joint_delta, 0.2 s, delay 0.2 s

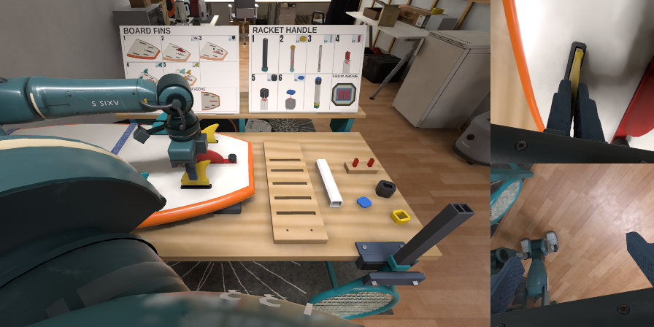R joints -21 124 28 90 122 -92 16, 424 -416 327, 0 0 -100, 0 -100 0, 110. L joints 60 95 -65 128 -91 84 -17, 305 392 120, 0 0 -100, 77 63 0, 5. Torso joints 373. Base. Head 39 43. Camera 94 52 507, 57 46 -68, 63 -78 0

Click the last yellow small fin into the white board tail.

L495499496501494492503495 B500500500
